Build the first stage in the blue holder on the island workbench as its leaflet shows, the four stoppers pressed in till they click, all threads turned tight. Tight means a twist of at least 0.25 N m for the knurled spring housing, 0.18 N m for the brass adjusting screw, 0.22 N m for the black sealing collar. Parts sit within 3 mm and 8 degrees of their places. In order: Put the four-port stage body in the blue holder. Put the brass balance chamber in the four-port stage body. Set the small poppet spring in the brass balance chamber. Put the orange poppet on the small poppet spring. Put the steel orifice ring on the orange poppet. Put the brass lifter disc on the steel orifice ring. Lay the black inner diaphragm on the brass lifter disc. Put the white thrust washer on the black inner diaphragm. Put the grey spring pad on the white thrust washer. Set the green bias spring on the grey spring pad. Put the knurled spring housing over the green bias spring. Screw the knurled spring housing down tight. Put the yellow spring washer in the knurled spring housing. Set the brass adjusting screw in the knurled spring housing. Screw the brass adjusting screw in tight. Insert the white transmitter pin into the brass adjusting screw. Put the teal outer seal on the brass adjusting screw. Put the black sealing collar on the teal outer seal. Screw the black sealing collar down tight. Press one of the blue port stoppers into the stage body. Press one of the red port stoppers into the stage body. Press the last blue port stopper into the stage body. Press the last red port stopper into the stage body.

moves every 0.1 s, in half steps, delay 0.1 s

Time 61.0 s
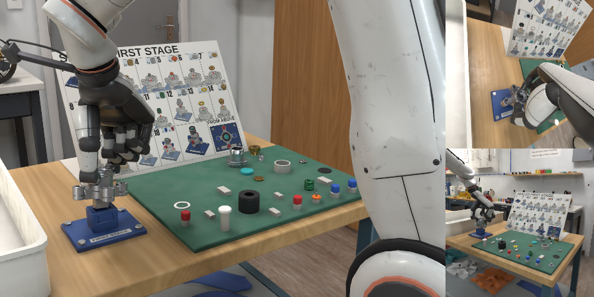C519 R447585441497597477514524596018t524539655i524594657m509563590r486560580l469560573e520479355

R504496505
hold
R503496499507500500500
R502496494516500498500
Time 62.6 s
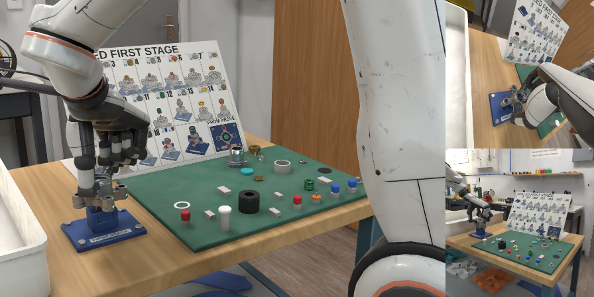C519 R447587439500600499514501599018t524539655i524594657m509563590r486560580l469560573e522477349

R504508498
R504504498
R503500499
R503500499
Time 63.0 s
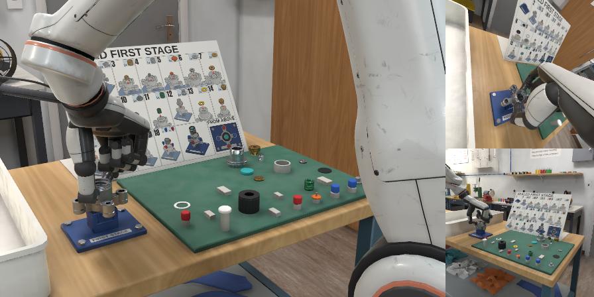C519 R447590439500600499514501599018t524539655i524594656m509563590r486560580l469560573e521478350

hold
hold
R503494499
hold
hold
hold
R503494499
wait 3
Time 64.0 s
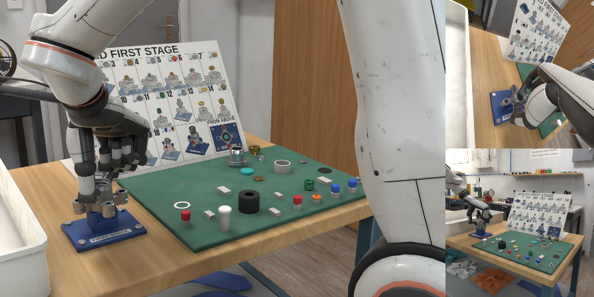C519 R447590439500600499514501599018t524539655i524594656m509563590r486560580l469560573e521478350

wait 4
R503498499t501511496i502490496m500501499r500501499l499500500
Rt500504499i501496499m500501500r501500500
Rt500499500i500501500m500499500
Rt500499500m500499501
Rt500499500i500502500r499500500l501500500
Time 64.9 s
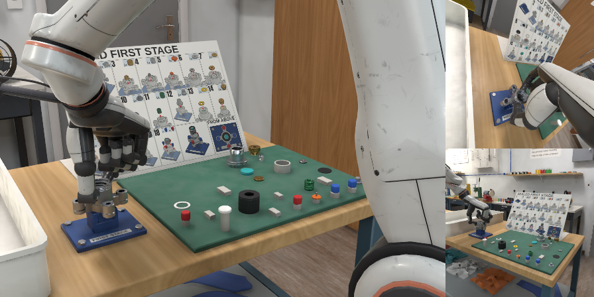C519 R447589439500600499514501599021t524536656i524595656m509563590r486560580l468560572e521477350

Rt499498500i499502500
Rt499495501i499505500m500500501r499499501l501499501
Rt499495499m500499508r500500505l501499502
Rt500497499m500499508r500499505l501498504
Rt500500499m500500509r500498510l502497508
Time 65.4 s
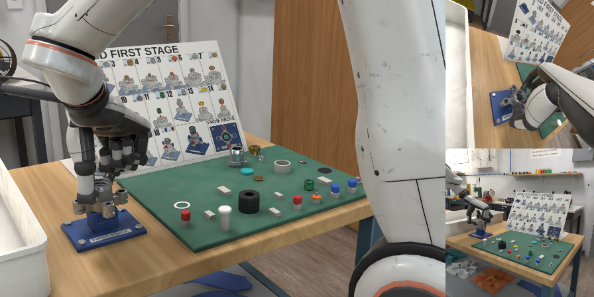C519 R447589439500600499514501599028t523532655i523600656m509562595r486559583l468558574e521478350

R501498498m500500508l501499505
R501486498r500499507l500500502
R503472499m500500504l500500502
R508464498r500500502
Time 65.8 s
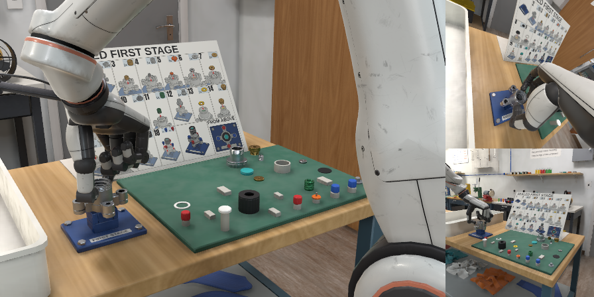C519 R447588439500600499514501599027t523532655i523600656m509562604r486557592l469557580e522477350

R517466497r500500501
R514476497l501500502
Rl501500502
hold
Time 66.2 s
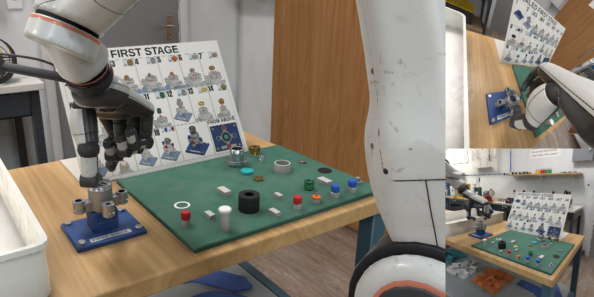C519 R449582438500600499514501599027t523532655i523600656m509562605r486557594l469556583e525476347

Rl500499501
hold
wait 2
R509486511500502500500t501507500i501495500
R521478526500504500500
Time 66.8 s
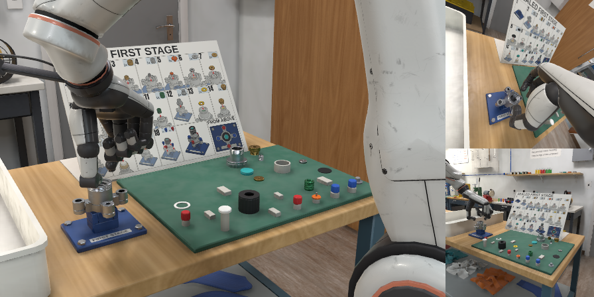C519 R449582439500600499514501599027t523532655i523600656m509562605r486557594l469555584e525476347

R537484552500510500500i501495500
R552496573500514500500t500503500i500495500
R560504586500516500500i500495500
R562506587502516501500t500502500i500497500
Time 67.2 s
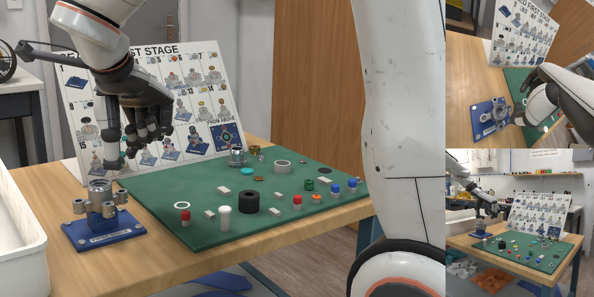C519 R458580451500600498522502598017t524540655i524593657m509562605r486557594l469555584e525477350

R562508590503516499500t500502500
R562508590503516499500t500501499i501496499m500500499r500500499
R562508590503516499500i500499500m500500501r500500501
R562508587503516499500t500501499i500497499m500501500r500500499
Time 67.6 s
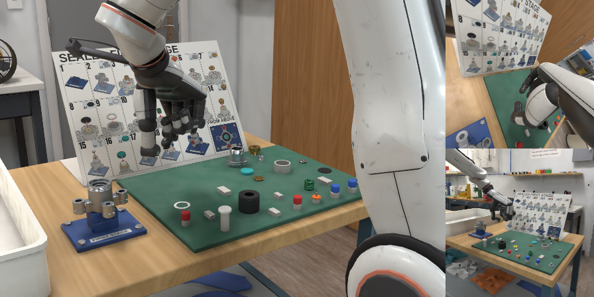C519 R471582471499600498533502594013t524542655i525590656m509562605r486557593l469555584e523479359

R562508587504516498500t500501500i499501500m500500501r500500501
R563508588504516498500i500501500
R563508588503516499500
R562508587503516499500
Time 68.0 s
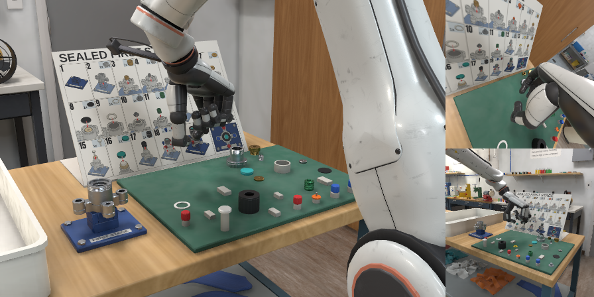C519 R484584490500600498544502590012t524543654i525591656m509562605r486557594l469555584e521484371

R561508589506518499500
R559508588504518498500
R561510589503516499500
R560516586503516499500
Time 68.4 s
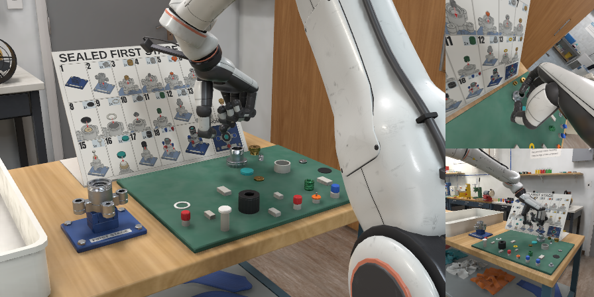C519 R497586510500600498555501583012t524543654i525591656m509562606r486557594l469555584e520492385

R552534576504516498500
R543552565504514498500
R526556539
R513546516
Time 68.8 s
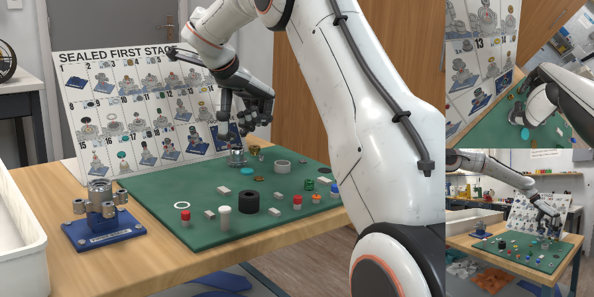C519 R508595525500600498564501577012t524543654i525591656m509562606r486557594l469555584e521505399

R502524501
hold
Rt499499500
hold
Rt499499501
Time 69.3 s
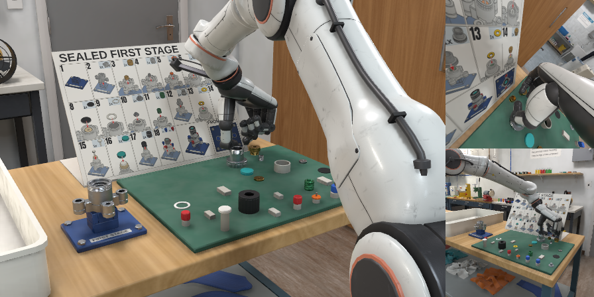C519 R509599527500600499564500577013t525542654i525591656m509562606r486557594l469555584e521508402

hold
Rt498500501
hold
R498506496
R492514502
R487522505
R488524504
R494516501502500501500t500500499
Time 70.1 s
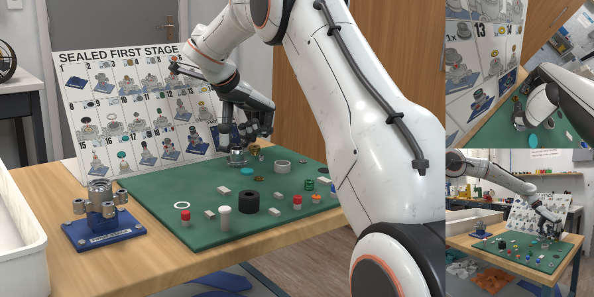C519 R508602527500600499564500577013t524542655i525591656m509562606r486557594l469555584e520510403

R499508497
hold
Rt501500500
hold
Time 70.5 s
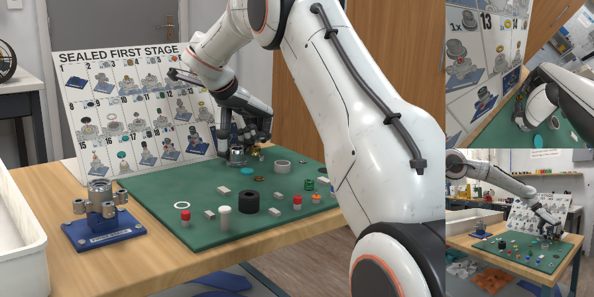C519 R507605528500600500564500577013t524542654i525591656m509562606r486557594l469555584e519511404

hold
hold
R499498497
R498498496
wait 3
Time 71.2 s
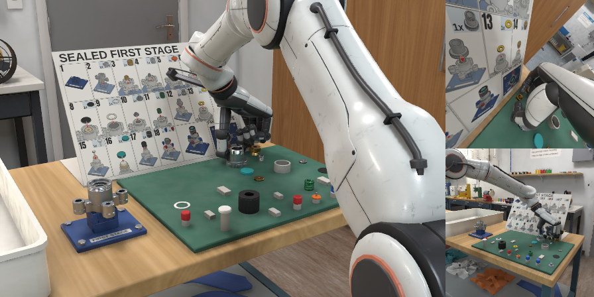C519 R506605527500600500564500577013t524542654i525591656m509562606r486557594l469555584e519511403

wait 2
R501500498
R501502498
hold
R501500498
R501500498
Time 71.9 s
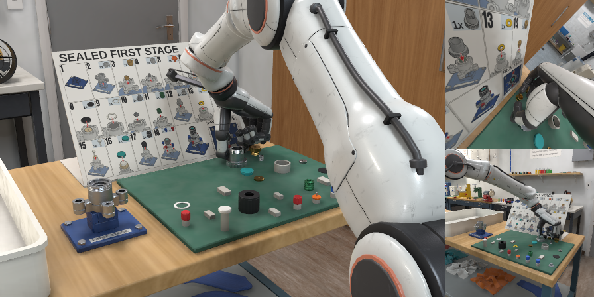C519 R506605527500600500564500577013t524542654i525591656m509562606r486557594l469555584e519511404

hold
R499500497
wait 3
Ri499500501
hold
R501502498t500505500i500495500
R501502498
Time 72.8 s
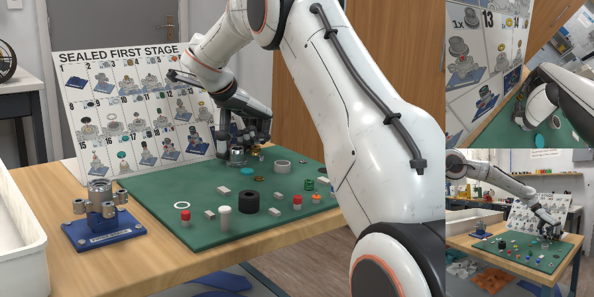C519 R506605527500600500564500577013t524542654i524591656m509562606r486557594l469555584e519511404

Ri501495500
R499500497t500502500i501495500
Rt500502500
Rt500503500i500495500
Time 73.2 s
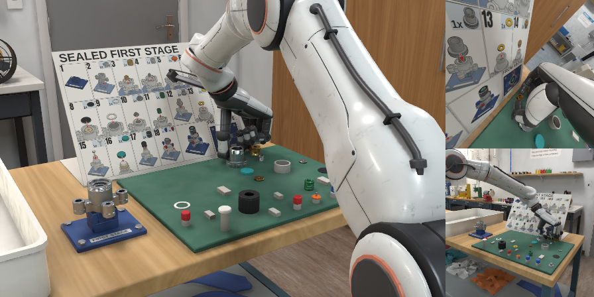C519 R507605528500600500564500577006t525546655i525586656m509561605r486557594l469555584e519511404

Rt500499500i500499500r500500499
Rt500501499i500498499m500500498r500500497l501501499
Rt500502498i500497498m500499495r500500496l501501496
Rt500504499i500496499r500500496
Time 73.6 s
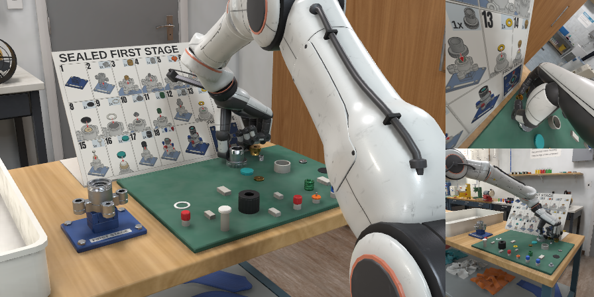C519 R506605528500600500564500577005t525547655i526585656m509561605r486557593l469555584e519511404

Rt500503499m500500495r500500496l501501496
Rm500500495r500500496l501501497
Rt500503499r500501496l501501497
Rm500500496r500501496l500501497
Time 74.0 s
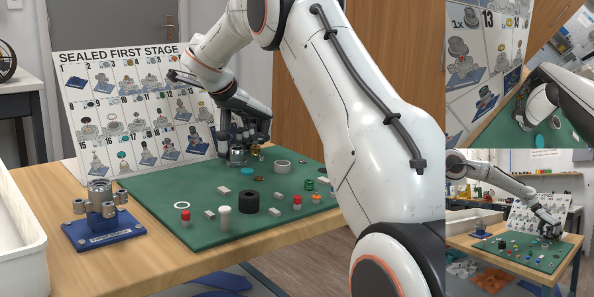C519 R506605528500600500564500577004t525547654i525584656m509561598r486557588l470557579e519511404

hold
R499488497t500504499i501496499m500501497r500501497l500501497
R499472494
R492450483500498500500m500502498r499502498
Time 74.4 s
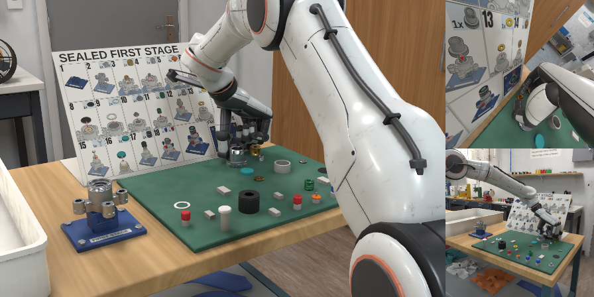C519 R506605527500600500564500577004t524548654i525584657m509561594r486558584l470558576e519511404

R479436464500496500500
R465438445500494500500
R454452428500492500500
R449470418500492500500
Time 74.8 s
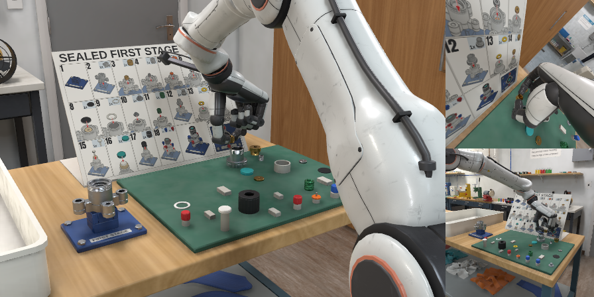C519 R502593521500600500562500579004t524548655i526584657m509563592r486559582l469559574e519503396

R447476414498492499500
R445480413498492499500
R444482414497492501500
R446484415497492501500
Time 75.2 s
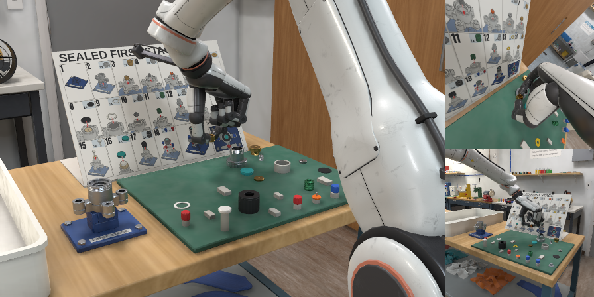C519 R490588503500600501557499582004t524548655i526584657m509563592r486559582l469559574e518491382

R445482413497492501500
R447482414497492501500
R445482413497492501500
R448482417497492501500
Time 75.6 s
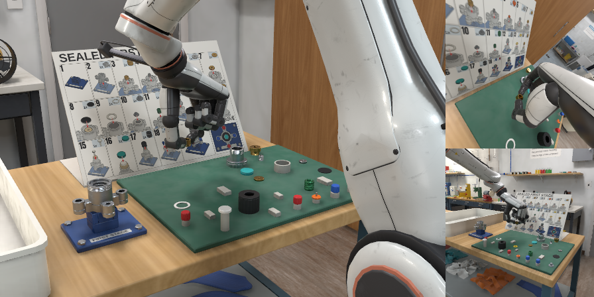C519 R478584484500600501552499586004t524548655i526584657m509563592r486559582l469559574e519485370

R446480415497492501500
R445480413497492501500
R446482415497492501500
R447484414496492499500
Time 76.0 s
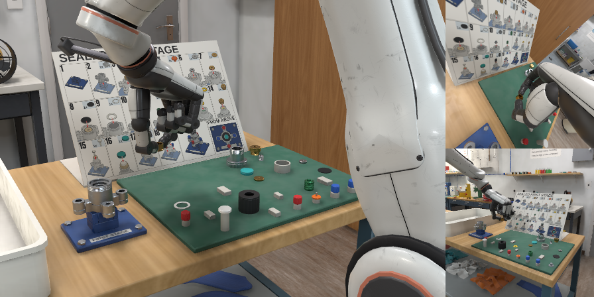C519 R467580466500600502547499588004t524548655i526584657m509563592r486559582l469559574e520480360

R447484414496492499500
R448488417497492501500
R448496419497492501500
R460512437497494501500
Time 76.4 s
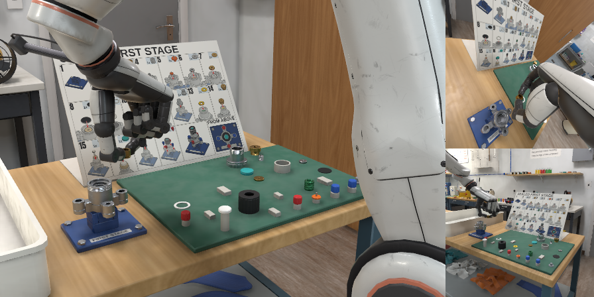C519 R455577448500600501542499591004t524548655i526584657m509563592r486559582l469559574e521478352

R475526462497496501500
R490526483
hold
R501500498
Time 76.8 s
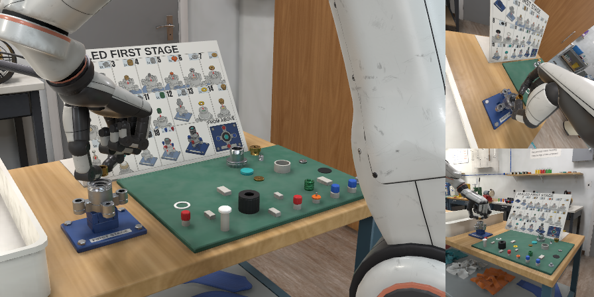C519 R449581438501600501539499592004t524548655i526584657m509563592r486559582l469559574e519478350

hold
hold
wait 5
R504500501
hold
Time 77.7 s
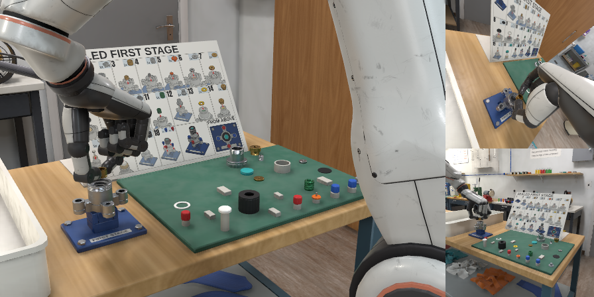C519 R449582438500600500539500592004t524548655i526584657m509563592r486559582l469559574e519478350

hold
hold
R496502502
R492506504
R495508504
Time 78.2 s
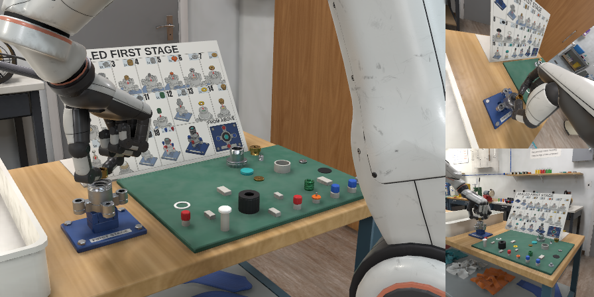C519 R448582439500600500539500592004t524548655i526584657m509563592r486559582l469559574e518479351

R500506500
hold
hold
hold
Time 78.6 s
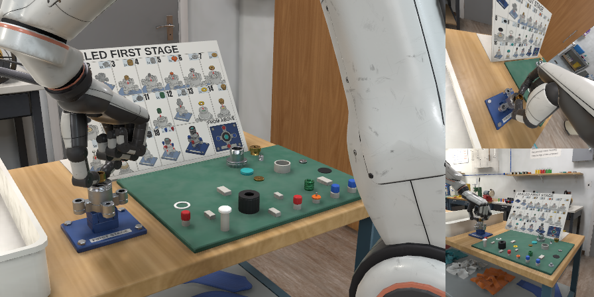C519 R448584439501600500539500592004t524548655i526584657m509563592r486559582l469559574e518479351

hold
R503500499
hold
R503500499t501503499i500496498m500500499r500501499
R500500500
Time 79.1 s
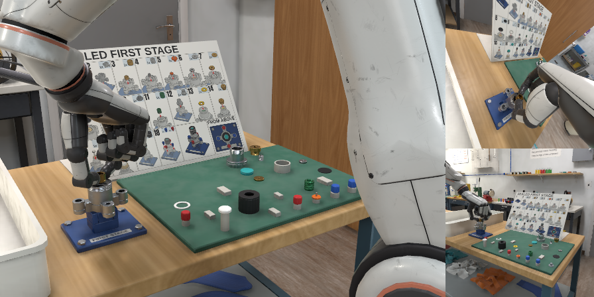C519 R448584439500600500539500592004t524548655i526584657m509563592r486559582l469559574e518479351

R500502500
hold
R503500499
hold
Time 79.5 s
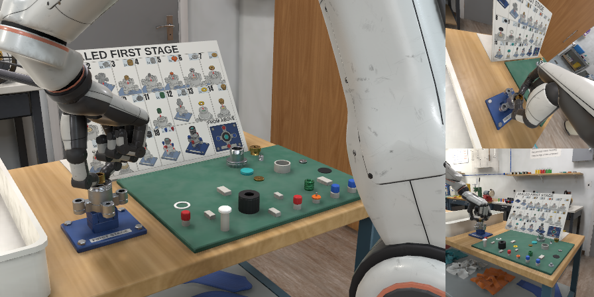C519 R447585439500600500539500592004t525548655i525583656m509563591r486560581l469558574e517479352

hold
R503500499
hold
hold
R501494498
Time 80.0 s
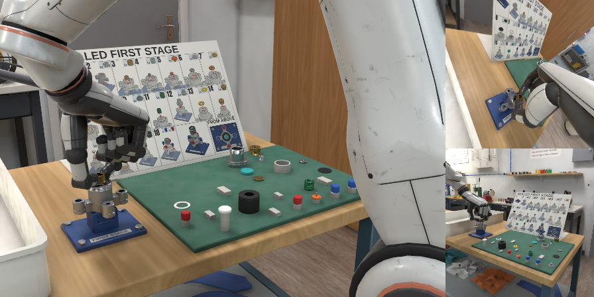C519 R447585439500600500539500592004t525548655i525583656m509563591r486560581l469558574e517479352

R501492498
R501494498
R501500498
R501502498
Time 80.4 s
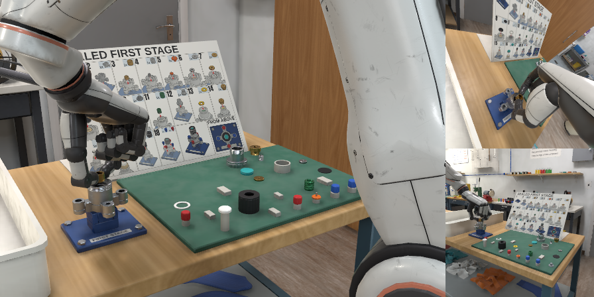C519 R447584439500600500539500592004t525548655i525583656m509563591r486560581l469558574e517479351

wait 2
R503498499
hold
R503494499
R503492499
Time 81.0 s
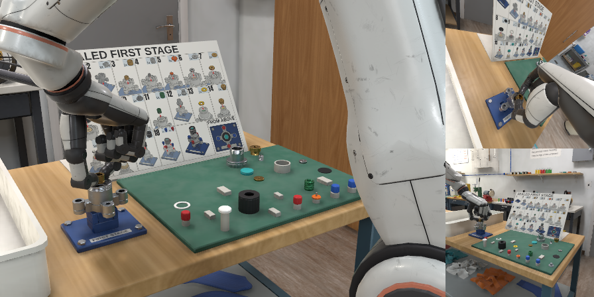C519 R447584439500600500539500592004t525548655i525583656m509563591r486560581l469558574e517479351

R503496499
R503502499
R503504499
hold
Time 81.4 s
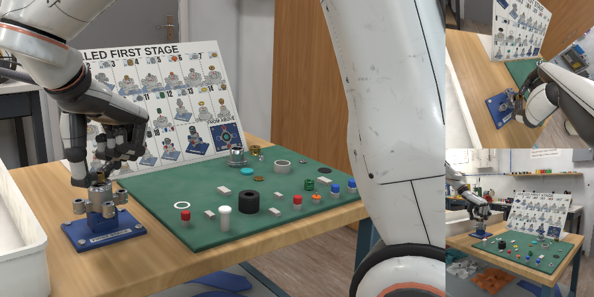C519 R447584439500600500539500592004t525548655i525583656m509563591r486560581l469558574e517479351

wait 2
Rt500502499i500498499
Rt501500500i500499500
Rt500499500i500501500
Rt500498500i500502500
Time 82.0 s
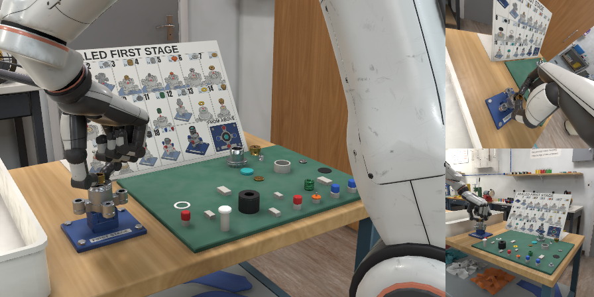C519 R447584439500600500539500592005t525547655i525584657m509563591r486560581l469558574e517479351

Rt500498500i500503500
R503498499t500497500i500503500
Rt500495500i499506500m500499505r500498503l500498503
Rt499497500m500500508r500498506l500498505
